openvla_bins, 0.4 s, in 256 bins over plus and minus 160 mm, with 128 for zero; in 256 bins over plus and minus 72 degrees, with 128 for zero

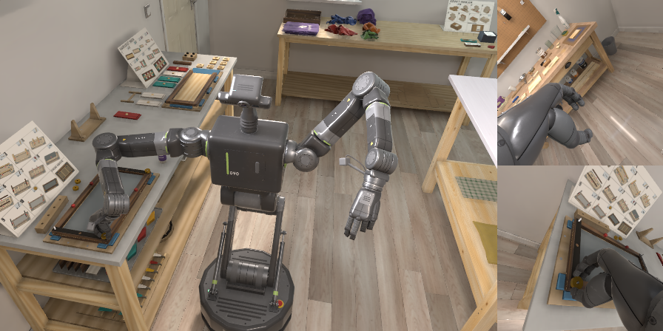R -540 259 1379, -1 79 61, -87 -31 39, 19, tips 15 30 124, 24 63 125, 6 64 125, -10 43 56, -22 42 51. L 323 193 1136, -2 79 62, 48 -54 69, 46, tips 15 -16 124, 24 -77 125, 6 -77 125, -10 -40 66, -22 -39 60. Base. Camera 1119, 1 -79 -62

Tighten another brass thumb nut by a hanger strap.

128 128 128 128 92 100 67 127 122 129 128 132 129 128 132 129 128 128 128 128 128 128 128 128 128 128 128 128 122 128 128 128 128 128 128 128 128 128 128 128 128 128 128 128 128 128 128
